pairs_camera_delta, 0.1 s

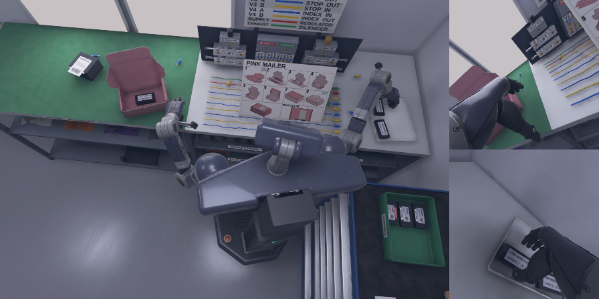R 803 -246 1431, 1 38 92, 100 3 -2, 58, tips 15 10 124, 21 83 126, 4 83 125, -12 84 122, -28 86 109. L -201 -165 1316, 3 12 99, -4 99 -12, 96, tips 14 12 123, 21 -106 124, 4 -106 125, -12 -107 122, -28 -103 103. Base. Camera 2140, -1 -38 -92

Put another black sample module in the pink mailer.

R: position x=-1 y=+0 z=-1 rotation rx=+0.1 ry=+0.1 rz=+0.0 thumb thumb_x=+0 thumb_y=+0 thumb_z=+0 index index_x=+0 index_y=+0 index_z=+0 ring ring_x=+0 ring_y=+0 ring_z=+0 little little_x=+0 little_y=+0 little_z=+0 | L: position x=+0 y=+0 z=+0 rotation rx=+0.0 ry=+0.1 rz=+0.0 thumb thumb_x=+0 thumb_y=+0 thumb_z=+0 index index_x=+0 index_y=+0 index_z=+0 middle middle_x=+0 middle_y=+0 middle_z=+0 ring ring_x=+0 ring_y=+0 ring_z=+0 little little_x=+0 little_y=-1 little_z=-1
